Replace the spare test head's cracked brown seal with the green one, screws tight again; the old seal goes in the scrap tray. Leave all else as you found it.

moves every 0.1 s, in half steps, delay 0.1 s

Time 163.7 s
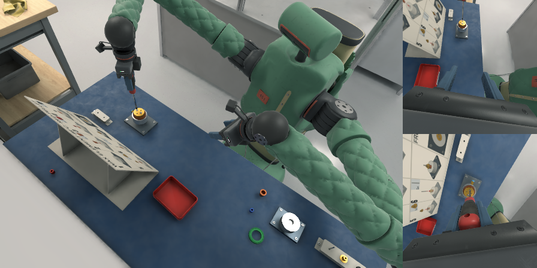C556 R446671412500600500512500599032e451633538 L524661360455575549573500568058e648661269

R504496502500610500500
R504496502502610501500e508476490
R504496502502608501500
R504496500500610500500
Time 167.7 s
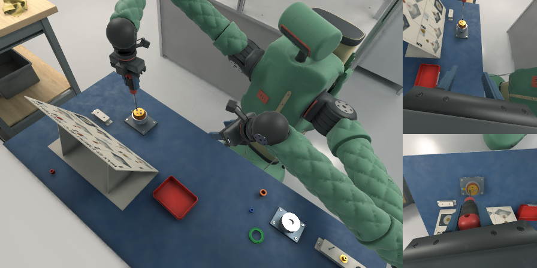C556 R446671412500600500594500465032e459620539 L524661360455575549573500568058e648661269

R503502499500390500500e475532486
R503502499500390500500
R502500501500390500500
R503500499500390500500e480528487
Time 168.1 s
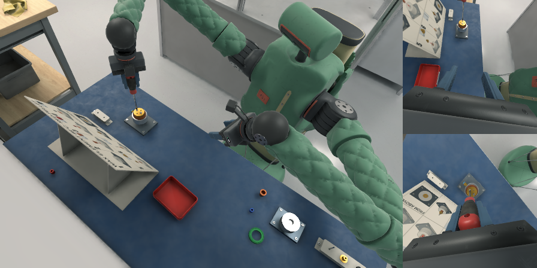C556 R446671412500600500590500544032e455626538 L524661360455575549573500568058e648661269

R503500499500392500500
R503500499500390500500
R504500500500390500500e482526488
R504500500500392500500
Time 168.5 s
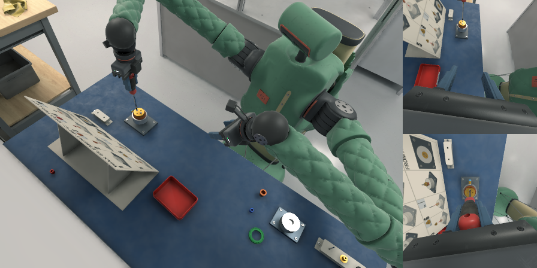C556 R446671412500600500532500595032e452631538 L524661360455575549573500568058e648661269

R502500501500390500500
R502500501500394500500e484522487
R504500500500410500500
R504500500500430500500
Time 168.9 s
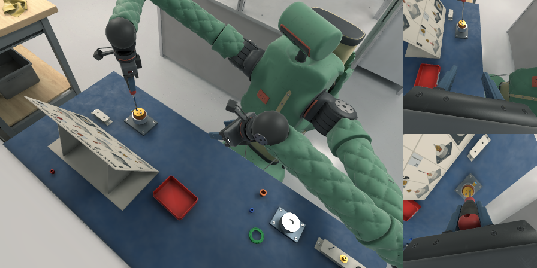C556 R446671412500600500455500589032e449636537 L524661360455575549573500568058e648661269

R504500500500460500500
hold
hold
R503496499501500498500 L493502508495504502507
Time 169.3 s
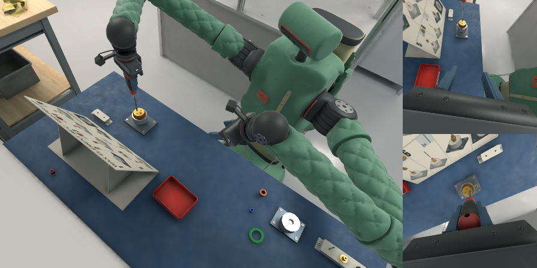C556 R446671412499600500435500576032e449637537 L524661360455575549573500568058e648661269

R502490501 L481506514490508501500
R499478506 L462514527483516502500
R497466514 L447522539477524504500
R490462531e501506510 L432528549471532502500e382480520
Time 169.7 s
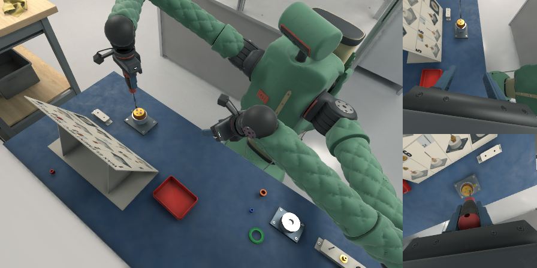C556 R446669413500600500435500576032e449637537 L517664365458579545579507561065e640659269

R480464548 L421532557466538504500e365474530
R470474570 L416534561464540503500e357476540
R463480587 L413534562465542501500e356482546
R459486596 L415534558468544501500e360484555
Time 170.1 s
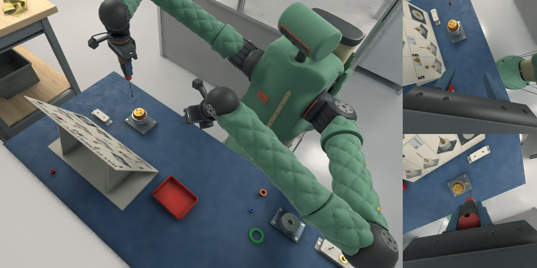C556 R440663425500600500435501576032e451641545 L500671377468588535592520533065e613653276

R458488598 L418534558468544500500
R456488601 L415534558469546499500
R456490601 L415532558472546496500
R455490603e516556550 L414534560473546494500
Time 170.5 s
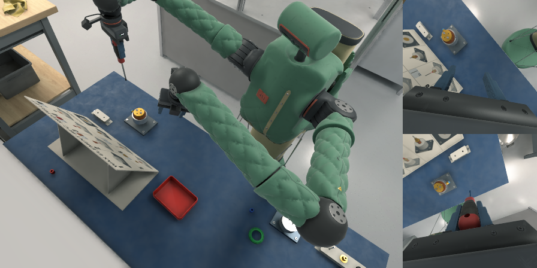C556 R430661447500600500435501576032e455651559 L481679389480595523597522495065e585649288

R459492596502500501500 L417532555474546493500
R468492578e517530535 L427528549479542493500
R477492558e520508529 L439524544483536493500
R483490543e519498524 L445520538485532494500
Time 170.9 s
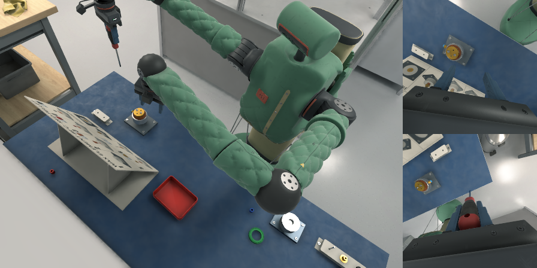C556 R421661466501600500435501576032e460661570 L463687401492599511591512461065e561648306

R488492534e515494518 L446518536485532494500
R490494526e511496513 L448518536486530492500
R497496514e504498505 L459514530489524494500
L473510520493516496500
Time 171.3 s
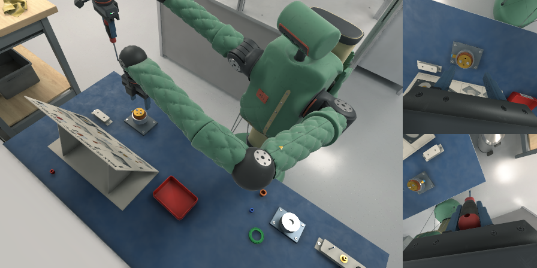C556 R418660473500600500435500576032e464661575 L451691409499600502580502440065e547648321

L492502507
L500498500499502502500
hold
R502496501
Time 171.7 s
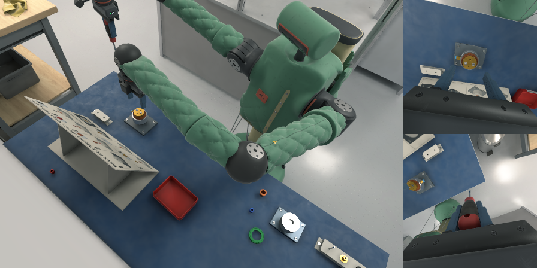C556 R418660473500600500435500576032e464660575 L449692411500600500577500436065e543648326

L504496502
hold
hold
hold
hold
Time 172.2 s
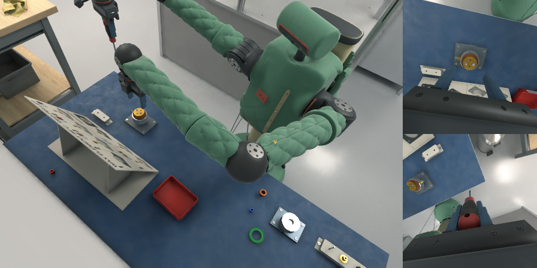C556 R418660473500600500435500576032e464661576 L449692411500600500577500436065e543648326

hold
R505494498 L503496499
hold
hold
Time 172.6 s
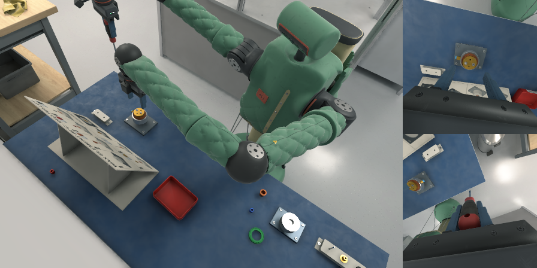C556 R418660473500600500435500576032e464660575 L449692411500600500577500436065e543648326

L503498499
L503508499
L503518499
L503530499
